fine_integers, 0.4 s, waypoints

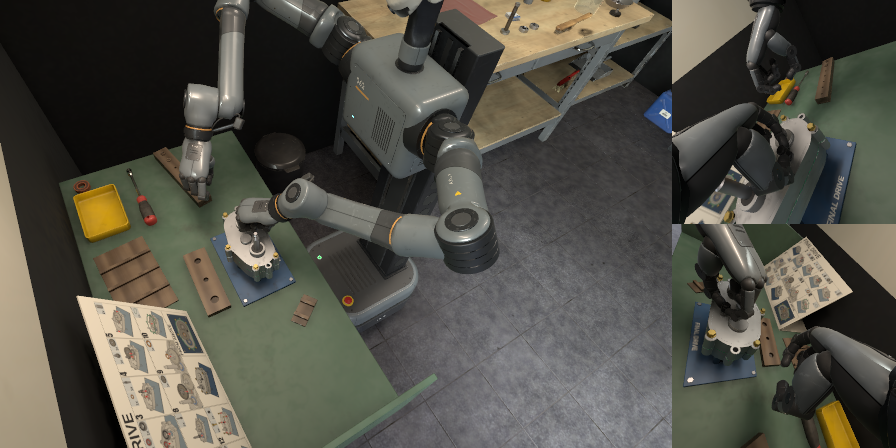R 556 -92 979, 0 0 -100, 65 76 0, 10, tips 18 28 108, 26 65 109, 6 44 75, -13 40 67. L 491 46 951, 8 -11 -99, -75 65 -13, 2, tips 16 -31 108, 25 -55 110, 6 -44 67, -13 -41 59. Base. Camera 689 599 1807, -37 -44 -82, -85 52 10
55577,-9155,97861,10835,29474,7,1002,1753,2771,10784,2556,6454,10882,560,4392,7460,-1309,4018,6712,49086,4627,95144,-12932,28230,-2067,240,1637,-3091,10790,2466,-5539,10995,560,-4424,6720,-1336,-4131,5922,0,0,0

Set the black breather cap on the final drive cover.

55582,-9147,97857,10811,29481,24,1014,1762,2775,10784,2566,6413,10911,560,4332,7393,-1304,4017,6736,49091,4635,95142,-12934,28229,-2067,932,1684,-2468,10777,2529,-6320,10928,560,-4425,6866,-1335,-4082,6067,-19,0,0
